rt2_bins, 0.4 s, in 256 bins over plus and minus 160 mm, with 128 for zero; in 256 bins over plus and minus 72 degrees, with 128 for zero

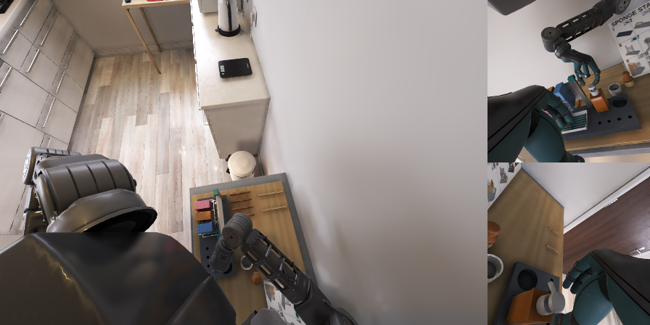R 77 41 174, -17 26 -95, -82 -57 -1, 39, tips 15 20 124, 23 74 126, 7 74 125, -10 40 66. L -149 163 243, 19 -9 -98, -97 11 -20, 52, tips 15 -13 125, 23 -81 126, 7 -80 125, -10 -40 66. Base. Camera 197 45 888, 25 30 -92, 77 -64 0

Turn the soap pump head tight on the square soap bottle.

0 129 128 117 128 127 134 198 128 132 128 128 121 128 128 123 128 128 128 128 128 128 128 128 128 128 116 128 128 128 128 128 128 128 128 128 128 128 128 128 128 128
